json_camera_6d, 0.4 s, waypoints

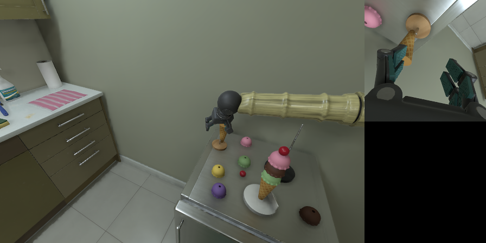R 171 21 782, 0 38 92, -100 -1 1, 80. Base. Camera 622, 0 -83 -56
{"arm": {"position": [0.171, 0.021, 0.782], "rotation": [-0.008, 0.923, -0.385, -1.000, -0.006, 0.006], "gripper": 0.080}, "base": [0.000, 0.000, 0.000]}

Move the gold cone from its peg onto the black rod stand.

{"arm": {"position": [0.228, 0.014, 0.824], "rotation": [-0.003, 0.949, -0.314, -1.000, 0.000, 0.009], "gripper": 0.080}, "base": [0.000, 0.000, 0.000]}
